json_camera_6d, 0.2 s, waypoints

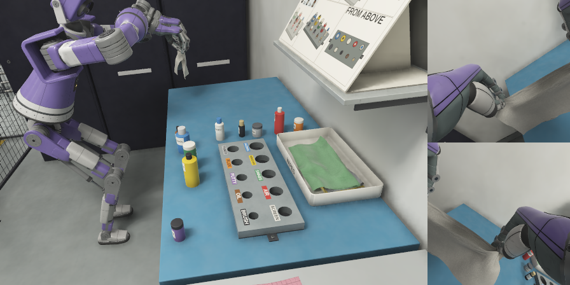R -141 -400 1322, 36 78 52, 93 -37 -10, 0, tips 9 49 121, 21 47 125, 4 63 124, -13 51 122. L -161 -491 1475, 37 78 51, -92 38 9, 0, tips 18 -47 121, 23 -59 126, 4 -53 123, -12 -52 122. Base. Camera 597, -8 -85 -52
{"right": {"position": [-0.141, -0.400, 1.322], "rotation": [-0.113, -0.512, 0.851, 0.925, -0.367, -0.098], "gripper": 0.000, "thumb": [0.009, 0.049, 0.121], "index": [0.021, 0.047, 0.125], "middle": [0.004, 0.063, 0.124], "ring": [-0.013, 0.051, 0.122]}, "left": {"position": [-0.161, -0.491, 1.475], "rotation": [0.123, 0.507, -0.853, -0.922, 0.375, 0.091], "gripper": 0.000, "thumb": [0.018, -0.047, 0.121], "index": [0.023, -0.059, 0.126], "middle": [0.004, -0.053, 0.123], "ring": [-0.012, -0.052, 0.122]}, "base": [0.000, 0.000, 0.000]}

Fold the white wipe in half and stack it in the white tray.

{"right": {"position": [-0.141, -0.399, 1.322], "rotation": [-0.113, -0.512, 0.851, 0.925, -0.367, -0.097], "gripper": 0.000, "thumb": [0.018, 0.067, 0.112], "index": [0.019, 0.030, 0.116], "middle": [0.004, 0.059, 0.122], "ring": [-0.013, 0.051, 0.122]}, "left": {"position": [-0.161, -0.491, 1.475], "rotation": [0.123, 0.507, -0.853, -0.922, 0.376, 0.090], "gripper": 0.000, "thumb": [0.018, -0.064, 0.112], "index": [0.020, -0.042, 0.119], "middle": [0.004, -0.049, 0.122], "ring": [-0.012, -0.053, 0.122]}, "base": [0.001, -0.003, 0.000]}
